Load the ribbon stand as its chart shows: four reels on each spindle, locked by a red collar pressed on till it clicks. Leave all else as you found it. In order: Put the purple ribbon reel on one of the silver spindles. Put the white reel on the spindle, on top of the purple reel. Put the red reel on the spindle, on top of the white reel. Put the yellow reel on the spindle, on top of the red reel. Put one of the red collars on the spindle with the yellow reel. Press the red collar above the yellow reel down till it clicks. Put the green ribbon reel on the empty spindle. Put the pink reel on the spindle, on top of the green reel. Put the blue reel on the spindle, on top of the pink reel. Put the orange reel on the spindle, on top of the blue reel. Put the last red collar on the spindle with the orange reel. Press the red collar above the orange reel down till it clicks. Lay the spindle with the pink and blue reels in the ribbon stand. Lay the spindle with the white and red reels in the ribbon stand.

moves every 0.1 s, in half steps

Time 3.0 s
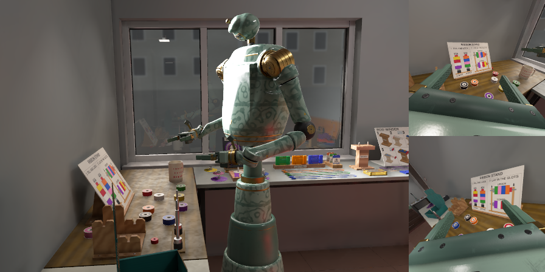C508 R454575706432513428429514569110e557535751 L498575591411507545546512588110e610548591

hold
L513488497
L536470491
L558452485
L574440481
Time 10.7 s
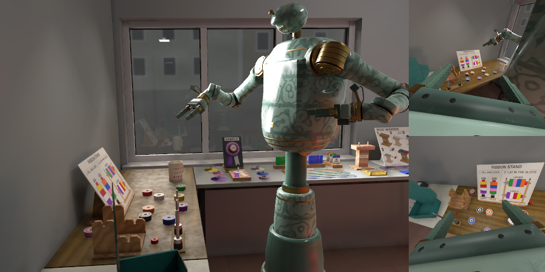C508 R471536638427557463455500589110e545517720 L597525534415507552552512585110e691511560

hold
hold
hold
R500504500 L500504500
R500512500e494498507 L500512500e503508497
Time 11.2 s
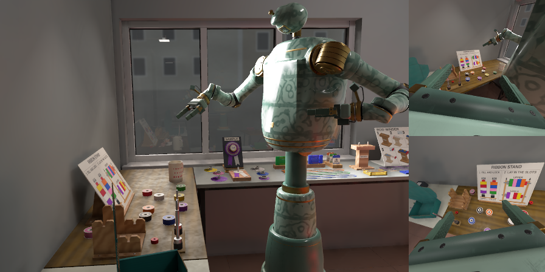C508 R471536638427557463455500589110e545517720 L597526534415507552552512585110e691511560

R500520500e489502509 L500520500e503516497
R500526500e490510507 L500526500e502524499
R500530500e492518506 L500530500e500530500
R502538501e495526505 L500538500e500538500
R502544501e495532505 L500544500e498542499
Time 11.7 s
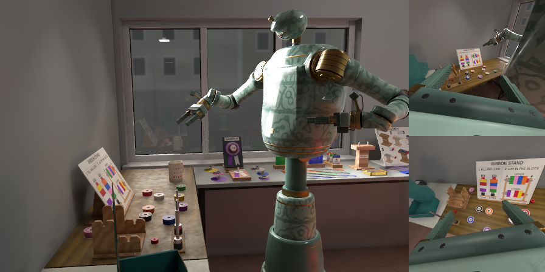C508 R471543638427557463455500589110e543521722 L597532534415507552552512585110e691518559

R500550500e495534503 L500550500e498544501
R498550499e495536503 L500550500e498544501
R500550500e495536503 L500550500e498544501
R500546500e495538503 L500546500e498544501
R500544500e496538501 L500542500e498542501
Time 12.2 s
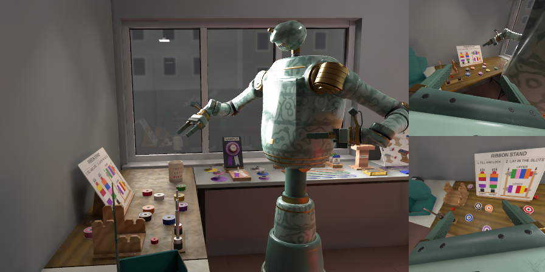C508 R471557638427557463455500589110e542531723 L597547534415507552552512585110e691530559

R500542500e496536501 L500542500e498540501
R500540500e495536503 L500540500e498538501
R500540500e495536503 L500540500e498538501
R500540500e496536501 L500540500e498538501
R500540500e496536501 L500540500e498538501
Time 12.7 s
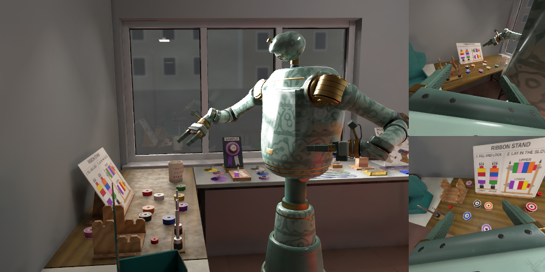C508 R471568638427557463455500589110e541540723 L597558534415507551552512585110e690540560

R502542501e496536501 L500542500e498538501
R502544501e495538503 L500542500e498540501
R500544500e496540501 L500544500e498540501
R498542499e496538501 L500542500e498540501
R500544500e496538501 L500544500e495540503
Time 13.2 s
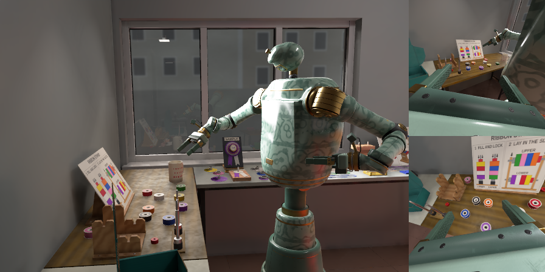C508 R471580638427557463455500589110e540550724 L597569534415507552552512585110e689551560

R500542500e496538501 L500542500e495538503
R500542500e496538501 L500542500e495538503
R500540500e493536502 L500540500501500498500e495536503
R500542500e493538502 L498542499e496538501
R500546500501500498500e494540500 L498546499e494540500
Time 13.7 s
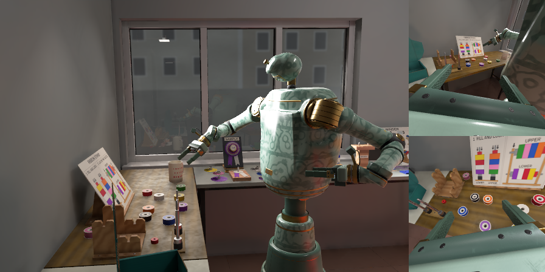C508 R471591638427557463455500589110e539560724 L597581534415507552552511585110e688561561

R500544500e496538501 L498546499501500498500e494538500
R500540500e495534503 L498542499e496534499
R500542500e495536503 L496544499501500498500e495534496
R500540500e495536503 L496542499501500496500e495534496
R500540500e495536503 L496544499e494534498
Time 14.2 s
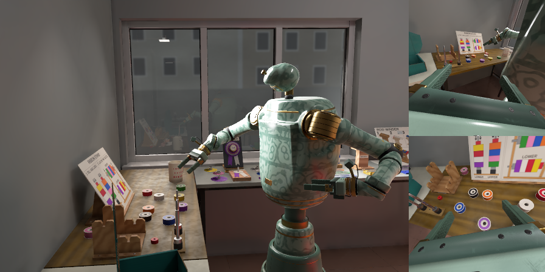C508 R471602637427558463455500589110e538570725 L596591534415508552552510585110e687570560

R500540500e493536502 L496544499501500496500e494534498
R500544500e493536502 L496548499501500496500e492536498
R500542500e493536502 L496546499501500496500e492534498
R500542500e493536502 L497546497e492534498
R500540500e493534502 L495544496501500496500e493534496
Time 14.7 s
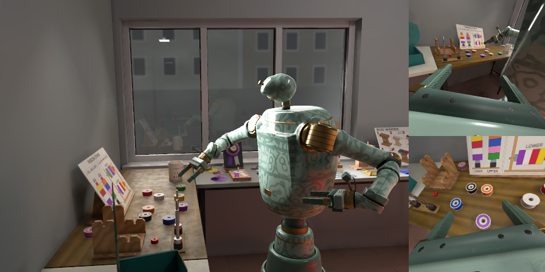C508 R471613637427558463455500589110e536580725 L595604534415511552552507585110e685580560

R500538500e493532502 L494542498501500496500e493532496
R500538500e493532502 L496542499501500496500e492530498
R500540500e493532502 L496542499501500496500e492530498
R500540500e493532502 L496542499501500496500e493530496
R502536501e493530502 L494540498501500496500e492528498
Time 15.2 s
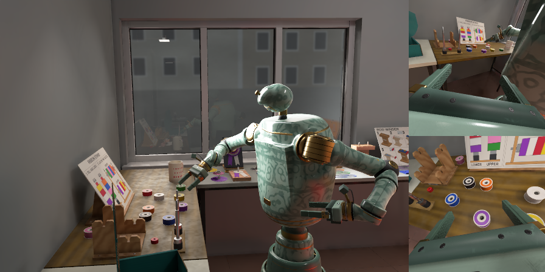C508 R471625637427558463455500589110e534588726 L594616533415513552553505585110e683588559

R502528501e491526504 L496534499501500496500e492526498
R500522500e491520504 L498526499e494520500
R500516500e493512502 L498518499501500498500e496514499
R500506500499500502500e498506501 L500510500
R502502501
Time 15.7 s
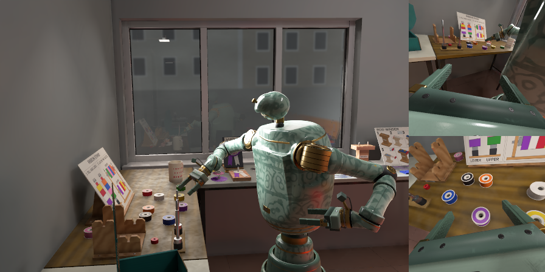C508 R471630637427557463455500589110e532593727 L593622533416515552553503585110e681592559

hold
hold
hold
R498524499501500496471
R496546499504500493500
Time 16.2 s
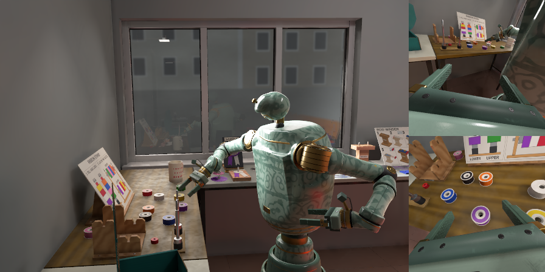C508 R471633638428559464455500589110e532593726 L593623533416515552553503585110e681592559

R496550499505500491500
R496542499
R498524499501500496500
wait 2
R502500501
hold
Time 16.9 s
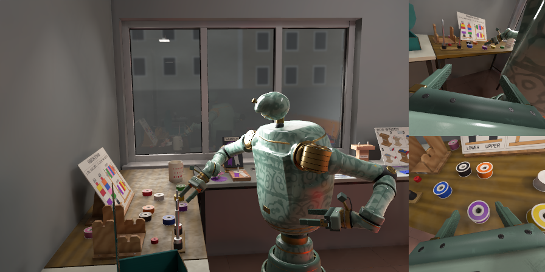C508 R470640637430562465455500589081e532598725 L593623533416515552553503585110e681592559

hold
R500500500
hold
R498502499
R493516496
R488532492
R486538492
R488534492
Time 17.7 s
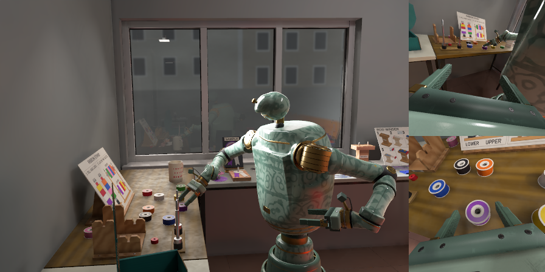C508 R469645636430562465455500589081e532602722 L593623533416515552553503585110e681592559

R489530495
R493528496
R497516497
hold
R500500500
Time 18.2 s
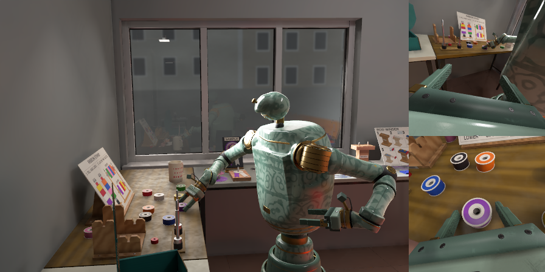C508 R466651635430562465455500589081e532606720 L593623533416515552553503585110e681592559

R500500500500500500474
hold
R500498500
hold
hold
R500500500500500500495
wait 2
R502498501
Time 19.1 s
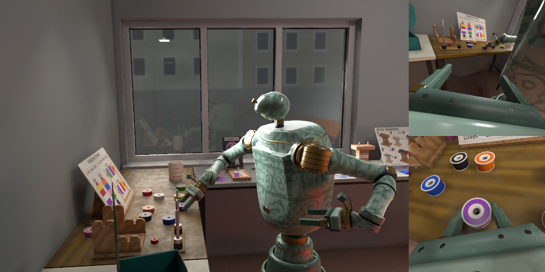C508 R466651635430562465455500589059e532606720 L593623533416515552553503585110e681592559

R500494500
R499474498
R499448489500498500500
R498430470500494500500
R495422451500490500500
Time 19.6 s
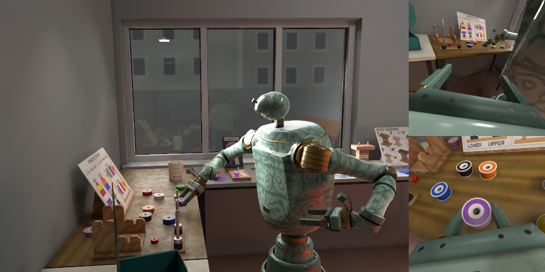C508 R466642632431562463453500589059e529604720 L593623533416515552553503585110e681592559

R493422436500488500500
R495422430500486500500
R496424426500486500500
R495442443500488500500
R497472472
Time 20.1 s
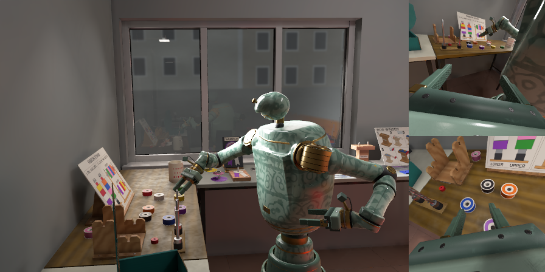C508 R465623615436563456444500583054e516606707 L593623533416515552553503585110e681592559

hold
hold
R506522516500506500527
R512546530499512502500
R515566542499514502500
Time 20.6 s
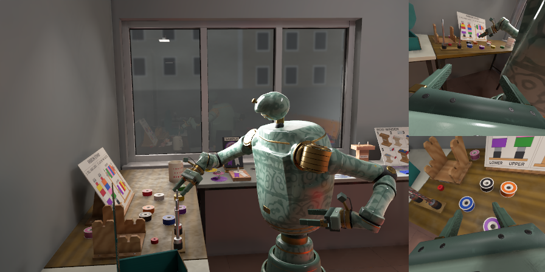C508 R466627618434562458447500585081e519607709 L593623533416515552553503585110e681592559

R517572544499514502500
R513562535499512502500
R510544524499510502500
R505522512
R503508505
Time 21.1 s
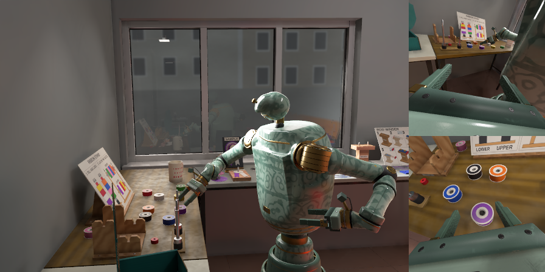C508 R469640625429561464455500589081e527610715 L593623533416515552553503585110e681592559

hold
hold
hold
R493516502
R488532505
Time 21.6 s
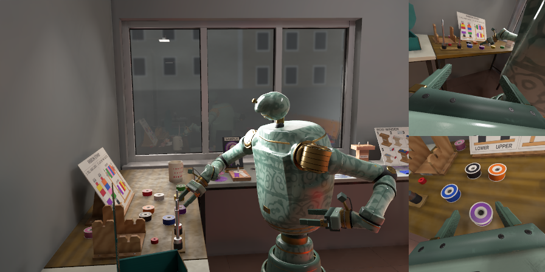C508 R468643626429561464455500589081e527610715 L593623533416515552553503585110e681592559

R488538505
R489534503
R492532500
R492528498
R497516497
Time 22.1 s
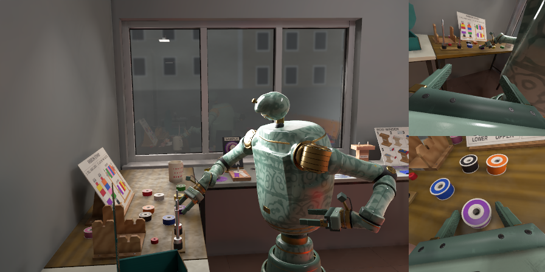C508 R465652626429561464455500589081e528613713 L593623533416515552553503585110e681592559

hold
hold
R500498500500500500474
hold
hold
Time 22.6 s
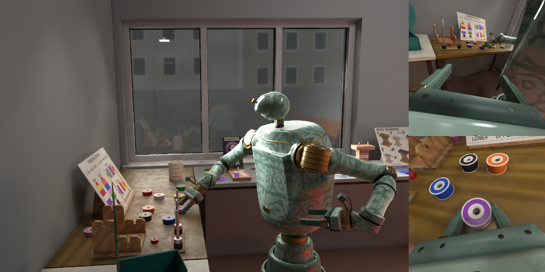C508 R465652626429561464455500589058e528613713 L593623533416515552553503585110e681592559

hold
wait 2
R501472498
R498444491500498500500
R497426474500494500500
R493416457500488500500
